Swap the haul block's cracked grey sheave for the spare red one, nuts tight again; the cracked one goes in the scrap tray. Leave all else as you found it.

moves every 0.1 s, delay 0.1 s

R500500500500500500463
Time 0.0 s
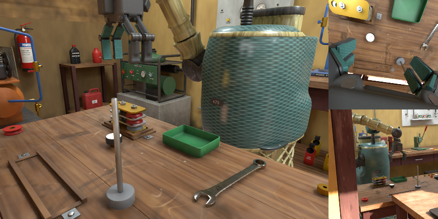C517 R480511373500600500563500423112e482416488

R499501504500504500500
R498503510500510500500
R496506521500520500500
R494510533500531500500
R492512541500538501500e526483525
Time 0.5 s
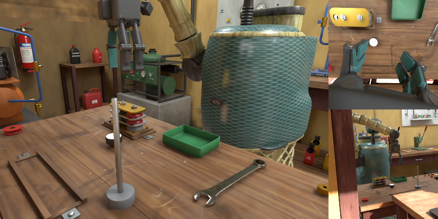C517 R478513380500600500544500410075e485414491

R491513544500540501500
R491514543500541500500
R491514543500542500500
R492516542500541500500e534487512
R492519539501539500500e531490506
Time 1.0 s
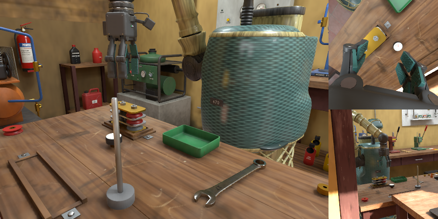C517 R473522406500600499461499408075e506403505

R493519529501532500500e525494497
R497516515501522500500
R499511505500512500500
hold
hold
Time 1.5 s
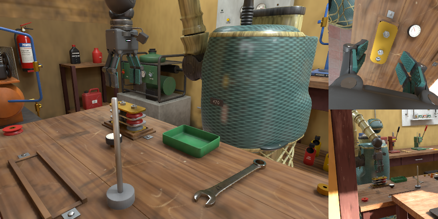C517 R471530414500600499430500428075e513402503

hold
hold
R500500500
R500501501501500500460
R498507503501500500460
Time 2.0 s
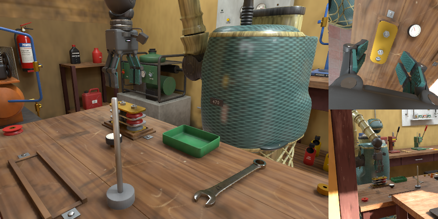C517 R471530415500600500431500428074e514402502

R496516505500501500460
R494527508500502500471
R494533509500502500500e487505488
R497527505e488505489
R499517502e494503492
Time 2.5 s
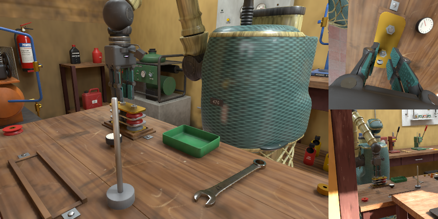C517 R468542418500600500429501430028e509403498

Re499501495
R501501500
R500500500
R500500500500500500472
hold
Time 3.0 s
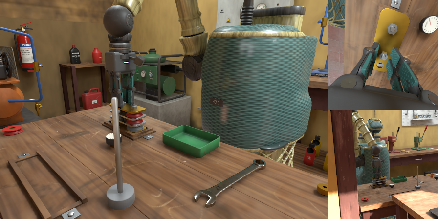C517 R468545418500600500429500430028e508404496

hold
hold
hold
hold
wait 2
R500500500500477500500e480504514
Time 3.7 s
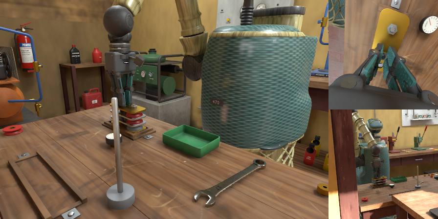C517 R468545418500600500429500430012e508404496

R500500500500454500500
R500500501500446500500e451513531
R500500500500446500500
R501501500500445499500
R501501500500445499500e449524528
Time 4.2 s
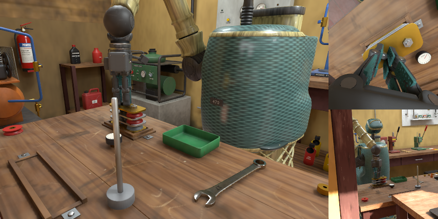C517 R468545418499600500506500400012e490409507

R501501500500445499500
R501501500500445499500e453529523
R501501500500446499500e455531520
R501501500501446499500
R501501500501445499500e461532514
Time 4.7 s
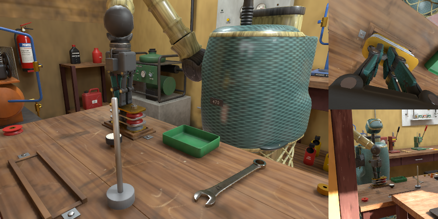C517 R468545418499600500593501464012e462426522

R501501499501445499500
R501502500500446499500e466533511
R501502500500446500500
R500502500500445500500e473530507
R501502499501445499500
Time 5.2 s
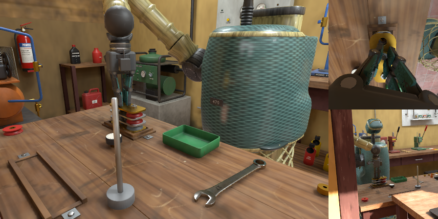C517 R468544418499600500584501554012e448439527

R501502499501445499500e476529504
R501502499500445500500
R500502500500446499500e481526503
R501502500500446499500
R501502500500445500500e485524501
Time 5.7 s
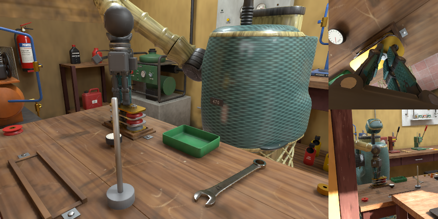C517 R468544418500600500497500600012e436453529

R501502499501445500500
R501502499501447500500e486523499
R501502500501448500500
R501502500501448499500
R501503500501449500500e490518498
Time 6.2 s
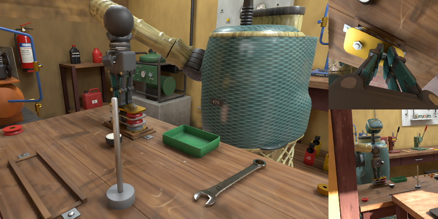C517 R468544418499600500413500550012e429465530

R501503500501462500500
R501503500501480499514
R501503500501492500500
hold
hold
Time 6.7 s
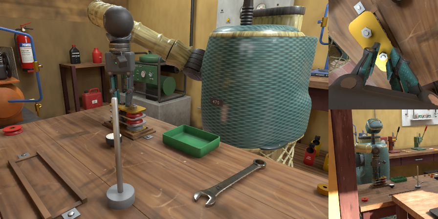C517 R468545418500600500400500504026e426471530

R501501499500500500500
hold
hold
R501501500500523500500
R501501500500545500500e507486500
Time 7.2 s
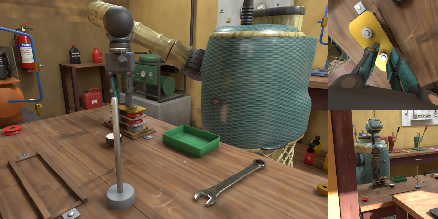C517 R468545418500600500400500508026e426471530

R501501499500553500500
R500500499500554500500e510482499
R500500499500554500500
R500500500500553500500e512480499
R501500500500553500500
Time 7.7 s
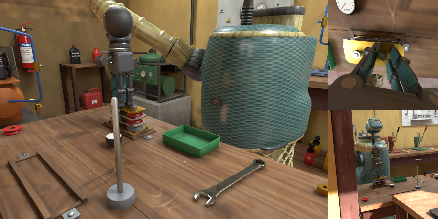C517 R468545418500600500462500592026e432459530

R501500500500554500500e514478498
R500500500500554500500
R500500500500553500500e517478496
R501500500500553500500
R500500500500553500500e519476495
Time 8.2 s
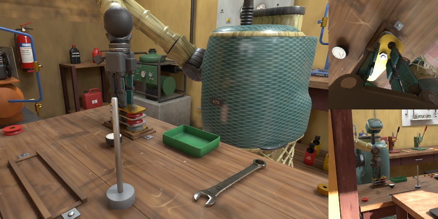C517 R468545418500600500550500587026e439449529

R500500500500553500500
R500500500500553500500e523474492
R501500500500553500500
R501500499500553500500e528473490
R501500499500553500500
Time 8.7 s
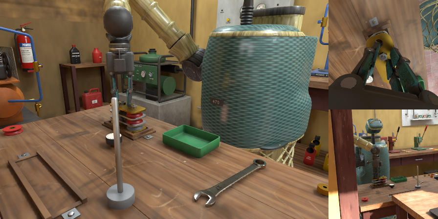C517 R468545418500600500600500504026e451435526

R500499500500553500500e533472487
R500499500500553500500
R500500500500553500500e538473482
R501499499500553500500e540474480
R501499499500553500500e542475479
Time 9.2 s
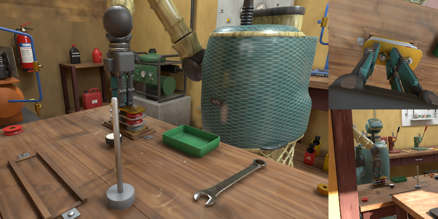C517 R468545418500600500556500417026e470419518

R500499500500553501500
R500499500500553500500e545480475
R501499500500551500500
R500500500500546500474e539487477
R500500500500530500500
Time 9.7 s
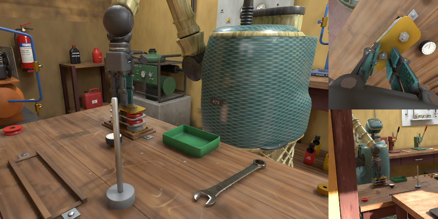C517 R468545418500600500462500408026e494407505

R500500500500512500500
R500500500500503500500
hold
hold
R500500500500477500500
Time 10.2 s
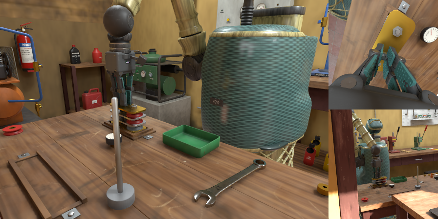C517 R468545418500600500444500417012e501406500

R500500500500455500500e461512524
R499500500500448500500e453517528
R500500500500448500500
R501500500500448500500e454523525
R500500500500448500500
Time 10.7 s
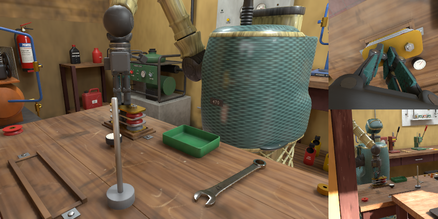C517 R468545418499600500533500406012e478414514

R500501500500448500500e456527521
R500501500500448500500
R500501500500448499500e460530517
R500501500501447499500
R500501500501447499500e466531512
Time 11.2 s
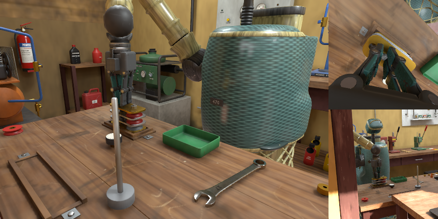C517 R468544418499600500594501467012e461426522

R500501500500448500500
R500501501500448500500e471530510
R500501501500448499500
R500501501501448499500e475528506
R500501501501448500500
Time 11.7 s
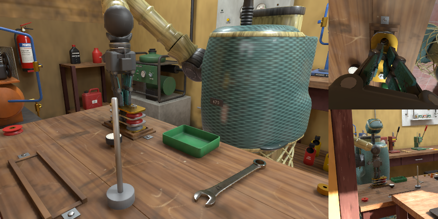C517 R468544418500600500579500561012e445442528

R500501501501447500500e480526504
R500501501501447500500
R500501501501448499500
R500501501501448499500e485523502
R500502501501447500500
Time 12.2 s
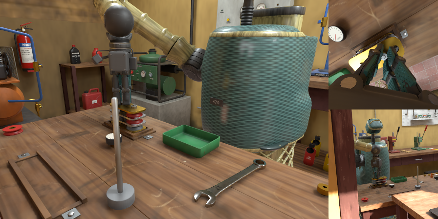C517 R468544418500600500491500600012e435455530

R500502501501448500500e487521500
R500502501501448500500
R500502501501447500500e489519498
R500502501501447500500
R500502501501451500500e491517498
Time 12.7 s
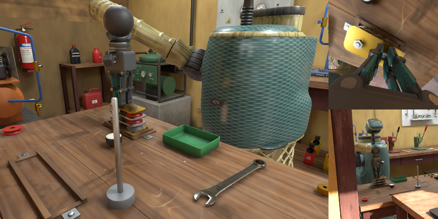C517 R468544418500600500411500546012e428466530

R500502501501466500500
R500502501501483500514
R500502501501493500500
hold
hold
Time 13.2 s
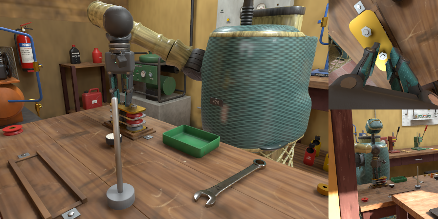C517 R468545419500600500400500504026e425471530

hold
hold
hold
R501500499500521500500
R501500499500543500500e506487500
R501499500500550500500
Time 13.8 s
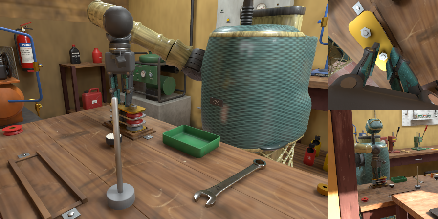C517 R468545418500600500403500526026e427468530

R500500500500550500500e509484501
R500499500500550501500
R500499500500551501500e511482500
R501499500500551500500
R500500500500550500500
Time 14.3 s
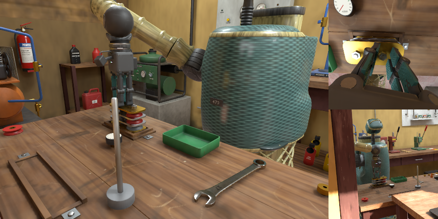C517 R468544418500600500457500590026e431461530

R500499499500550500500e513480498
R501499499500550500500
R500500500500550500500e515479497
R500499500500550501500
R500499500500550501500e518477496
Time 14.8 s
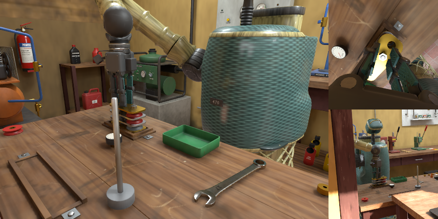C517 R468545418500600500549500587026e439449529

R501499500500550500500
R501500500500550500500
R500499500500551500500e524474492
R501499499500551500500
R500500500500550500500e528474490
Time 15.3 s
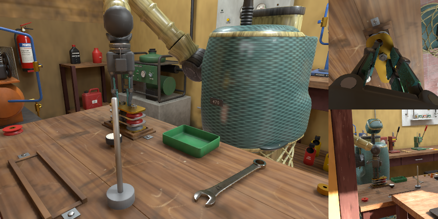C517 R468544418500600500600500501026e454432525

R500499500500550500500
R501499499500550500500e533474487
R501499499500550501500
R500499500500546501500e534476484
R500499500500529500500
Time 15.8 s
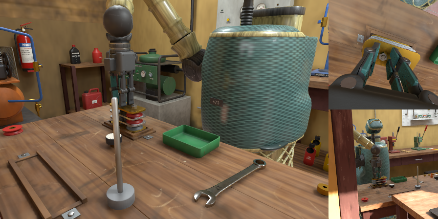C517 R468545418500600500559500419026e472418517

hold
R499501500500501500500
R501499500500500500474
hold
hold
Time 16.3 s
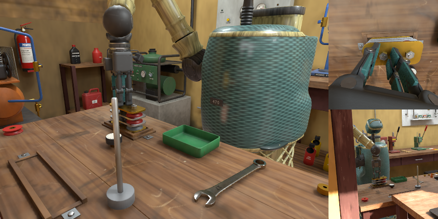C517 R468544418500600500544500410026e473417516

hold
hold
hold
R500500500500496500500
R500500500500477500500
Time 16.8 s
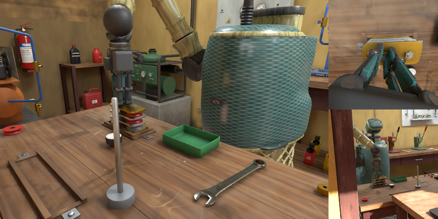C517 R468544418500600500544500410012e473417516

R500500500500456500500e467523515
R500501500500447500500e460530517
R500501500500446500500
R500501500500446500500e464531513
R500501500500446500500
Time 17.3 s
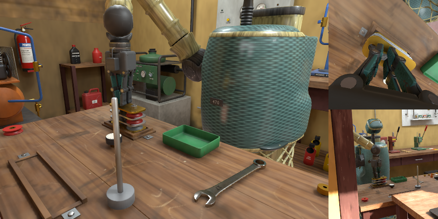C517 R468544418500600500597500475012e454432525

R500501500500446500500e470531510
R500501501500446500500
R500501501500445500500e475529507
R500501501501445500500
R500501500501446500500e479527504
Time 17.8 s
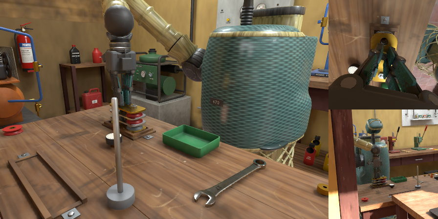C517 R468544418499600500578501563012e443444528

R500501501501446500500
R500501501501445500500
R500501501501445500500e484523501
R500501501501446500500
R500501501501446500500e487522500
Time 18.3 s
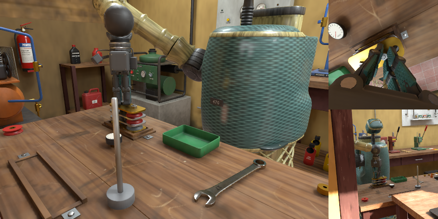C517 R468544418500600500485500599012e433458530

R500502501501447500500
R500502501501448500500
R500502501501448500500e489519499
R500502501501449500500
R500502501501462500500
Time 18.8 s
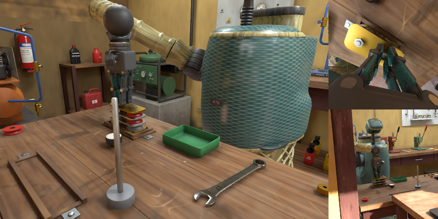C517 R468544418500600500405500532012e426470530

R500502501501480500514
R500502501501492500500
hold
hold
hold
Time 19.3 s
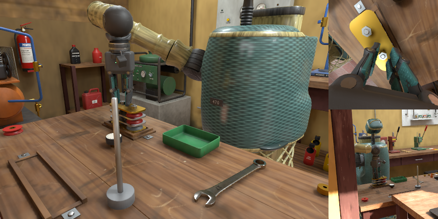C517 R468544419500600500400500504026e425472530

hold
R500500500500521500500e502496500
R500500499500542500500
R501499499500550501500e508484500
R501498500500550501500
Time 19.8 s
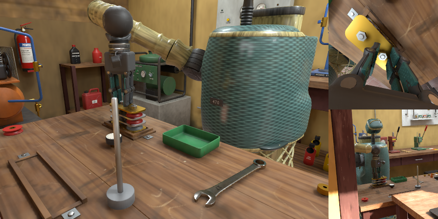C517 R468545418500600500406500535026e427469530

R500499500500550500500
R500500500500551500500e510482501
R501500500500551500500
R501500500500550501500e512481499
R501499500500550501500
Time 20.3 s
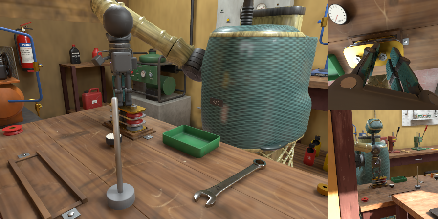C517 R468544418500600500475500597026e432459530

R500499499500550500500e514479499
R500499499500550500500
R500499500500550500500e516478498
R501499500500550501500
R501499500500550501500e518477496
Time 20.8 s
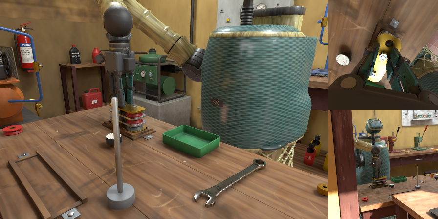C517 R468544418500600500564500577026e440447529

R501499499500550500500
R500500500500550500500
R500499500500550500500e526473492
R501499499500550500500
R500499499500550501500e529474489
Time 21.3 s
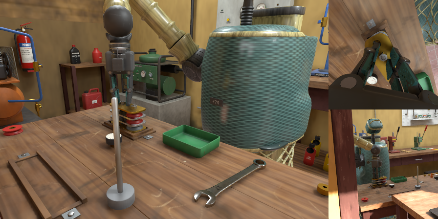C517 R468544418500600500600500492026e453433525

R500499499500550501500
R501499500500550500500
R501499500500547500500e534476486
R500500500500529500500
hold
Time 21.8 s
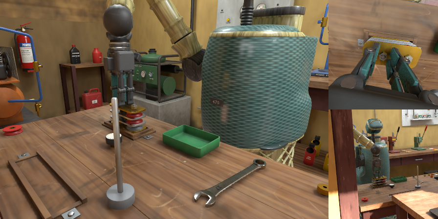C517 R468544418500600500548500412026e472418517

hold
R500500500500500501474
R501499499
hold
hold
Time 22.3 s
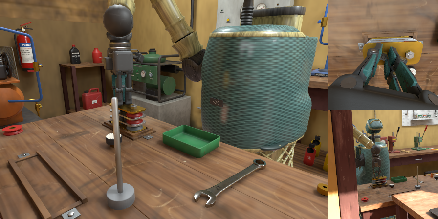C517 R468544418499600500545501411013e473418517

R500500500500496500500
R500500500500476500500
R500500500500456499500e465524516
R500500500500447499500
R500500500500445500500e461531516
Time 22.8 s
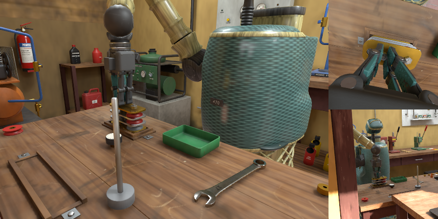C517 R468544418500600500573500431012e465423520

R500500500500445500500
R500500501500446499500e467532511
R500500501500446500500
R500500501501445500500e474530507
R500500501501445500500
